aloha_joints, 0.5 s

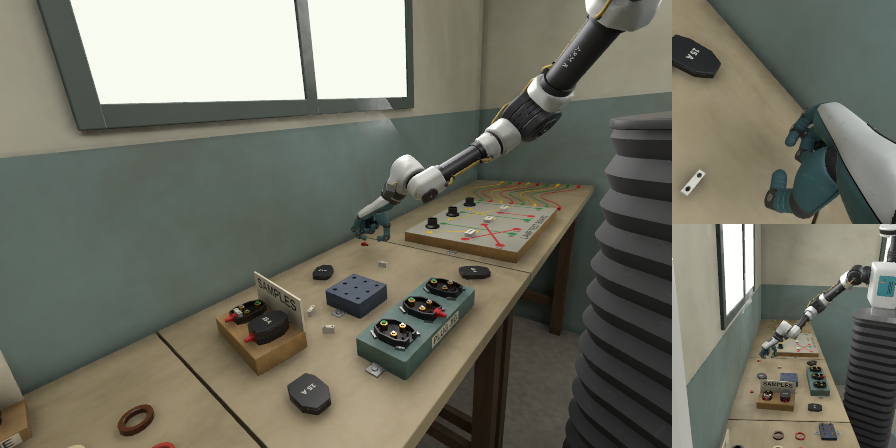R joints -20 48 82 16 -40 60, 321 -598 40, 0 1 -100, 72 -69 0, 18, tips 17 24 106, 17 70 108, 6 43 74, -10 40 66, -22 39 59. Torso joints 455. Base. Camera 639 215 375, -25 -92 -30, -95 28 -9
[-0.343, 0.842, 1.436, 0.277, -0.697, 1.041, 0.18, 0.017, 0.024, 0.106, 0.017, 0.070, 0.108, 0.006, 0.043, 0.074, -0.010, 0.040, 0.066, -0.022, 0.039, 0.059, 0.455, 0.000, 0.000, 0.000]

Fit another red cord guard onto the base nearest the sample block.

[-0.121, 0.787, 1.093, 0.262, -0.691, 1.071, 0.19, 0.017, 0.024, 0.107, 0.017, 0.070, 0.108, 0.006, 0.043, 0.074, -0.010, 0.040, 0.066, -0.021, 0.039, 0.060, 0.455, 0.000, 0.000, 0.000]
